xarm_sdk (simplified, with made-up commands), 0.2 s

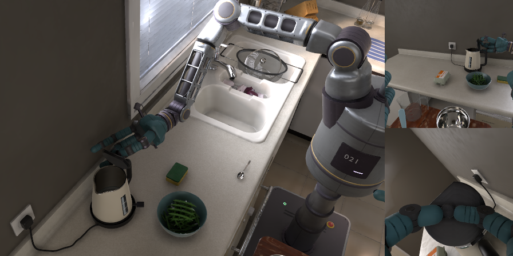R 652 -792 290, 98 -20 4, -13 -73 -67, 16, tips 0 -24 207, 37 124 232, 0 20 210, -37 133 230. L 609 94 478, 36 -93 -7, -93 -36 -5, 202, tips 0 120 232, 37 -117 234, 0 -117 234, -37 -117 234. Camera 1374 -238 1342, -66 -26 -70, -45 89 10
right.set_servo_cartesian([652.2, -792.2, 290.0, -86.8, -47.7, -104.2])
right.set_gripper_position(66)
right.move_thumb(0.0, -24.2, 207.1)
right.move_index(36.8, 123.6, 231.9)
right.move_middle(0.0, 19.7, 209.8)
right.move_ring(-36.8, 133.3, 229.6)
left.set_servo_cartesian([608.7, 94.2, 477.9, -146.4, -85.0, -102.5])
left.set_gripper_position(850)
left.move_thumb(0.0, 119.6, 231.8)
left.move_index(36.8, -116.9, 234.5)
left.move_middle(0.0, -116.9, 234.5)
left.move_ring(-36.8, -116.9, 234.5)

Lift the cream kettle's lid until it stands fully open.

right.set_servo_cartesian([641.4, -791.1, 289.8, -79.8, -46.0, -106.9])
right.set_gripper_position(2)
right.move_thumb(0.0, -17.6, 204.0)
right.move_index(36.9, 123.7, 231.8)
right.move_middle(0.0, 7.1, 203.9)
right.move_ring(-36.9, 141.5, 223.8)
left.set_servo_cartesian([609.1, 94.6, 477.6, -145.2, -85.1, -103.7])
